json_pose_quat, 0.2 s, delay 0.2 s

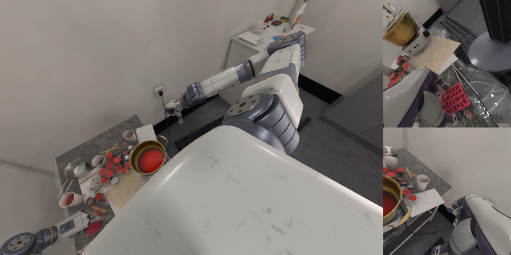R 414 -315 201, -2 25 -97, 100 9 0, 55, tips 15 0 124, 15 94 125, 6 44 74, -10 40 66, -21 39 59. L 424 279 14, 0 0 -100, 28 96 0, 34, tips 15 -12 124, 15 -77 125, 6 -44 72, -10 -40 65, -21 -39 58. Base. Camera 91 -55 764, 32 -42 -85, -80 -60 0
{"right": {"position": [0.414, -0.315, 0.201], "rotation": [0.095, -0.670, -0.732, -0.086], "gripper": 0.055, "thumb": [0.015, 0.000, 0.124], "index": [0.015, 0.094, 0.125], "middle": [0.006, 0.044, 0.074], "ring": [-0.010, 0.040, 0.066], "little": [-0.021, 0.039, 0.059]}, "left": {"position": [0.424, 0.279, 0.014], "rotation": [0.000, -0.140, -0.990, 0.002], "gripper": 0.034, "thumb": [0.015, -0.012, 0.124], "index": [0.015, -0.077, 0.125], "middle": [0.006, -0.044, 0.072], "ring": [-0.010, -0.040, 0.065], "little": [-0.021, -0.039, 0.058]}, "base": [0.000, 0.000, 0.000]}

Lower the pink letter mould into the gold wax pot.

{"right": {"thumb": [0.015, -0.001, 0.124], "ring": [-0.010, 0.040, 0.065]}, "left": {"position": [0.424, 0.280, 0.013], "rotation": [0.001, -0.140, -0.990, 0.003], "gripper": 0.018, "thumb": [0.016, -0.020, 0.124], "index": [0.015, -0.072, 0.125], "middle": [0.006, -0.044, 0.068], "ring": [-0.010, -0.040, 0.061], "little": [-0.021, -0.039, 0.055]}}
